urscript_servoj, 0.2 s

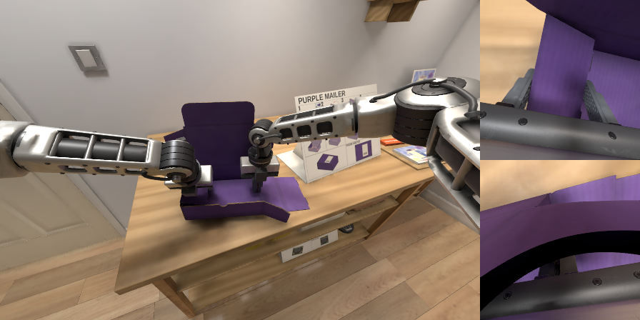R joints 100 26 -117 88 -79 67 -119, 481 -121 15, 0 1 -100, -7 -100 -1, 3. L joints 98 27 -110 110 -119 70 -92, 480 70 53, 48 0 -88, -5 -100 -3, 66. Torso joints 379. Base. Head -8 38. Camera 122 -14 425, 78 -11 -61, -14 -99 0
servoj([1.7386, 0.4507, -2.0498, 1.5294, -1.3864, 1.1751, -2.0691]) # right
rq_move(248) # right
servoj([1.7130, 0.4694, -1.9268, 1.9171, -2.0716, 1.2175, -1.6046]) # left
rq_move(102) # left
set_torso([0.379])
set_base([0.000, 0.000, 0.0000])
set_head([-0.1399, 0.6646])

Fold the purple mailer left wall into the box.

servoj([1.7288, 0.4511, -2.0543, 1.5283, -1.3904, 1.1662, -2.0738]) # right
rq_move(245) # right
servoj([1.7036, 0.4831, -2.0116, 1.9400, -2.1598, 1.2404, -1.5352]) # left
rq_move(125) # left
set_torso([0.376])
set_base([0.000, 0.000, 0.0011])
set_head([-0.1377, 0.6634])
